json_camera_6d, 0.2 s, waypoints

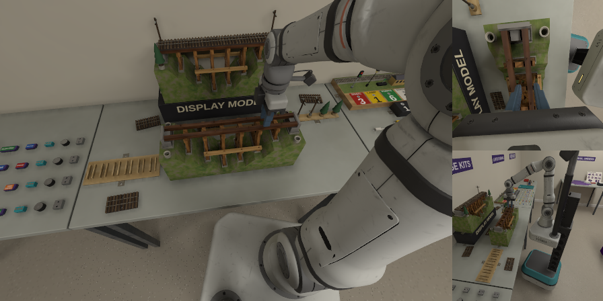R 122 -99 603, -1 55 84, 14 83 -54, 24. Base. Head 10 57. Camera 672, 0 -55 -83
{"arm": {"position": [0.122, -0.099, 0.603], "rotation": [0.990, -0.114, 0.083, 0.140, 0.829, -0.541], "gripper": 0.024}, "base": [0.000, 0.000, 0.000], "head": [0.174, 0.989]}

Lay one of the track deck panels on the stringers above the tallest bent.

{"arm": {"position": [0.085, -0.131, 0.603], "rotation": [0.989, -0.120, 0.089, 0.149, 0.823, -0.548], "gripper": 0.064}, "base": [0.000, 0.000, 0.000], "head": [0.174, 0.989]}
